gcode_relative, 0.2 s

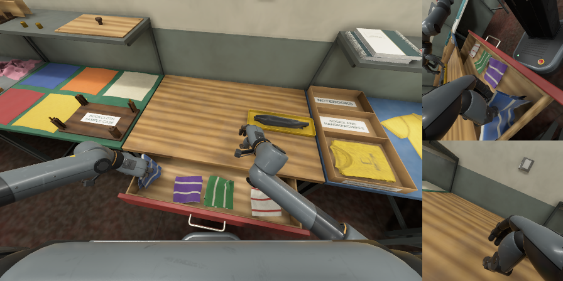R 510 -131 861, 34 22 -91, 94 -16 31, 34, tips 16 21 123, 26 72 124, 6 72 124, -13 40 66. L 405 289 780, 37 12 -92, 18 97 19, 0, tips 17 -42 121, 25 -59 124, 6 -58 124, -14 -43 56. Base. Head 0 55. Camera 122 0 1406, 57 0 -82, 0 -100 0

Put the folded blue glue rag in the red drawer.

T1 G91 G1 X0.0 Y0.0 Z0.0 A0.0 B0.0 C0.0 S34.7
T2 G91 G1 X0.4 Y-1.0 Z-9.4 A3.1 B-0.9 C-0.1 S0.0
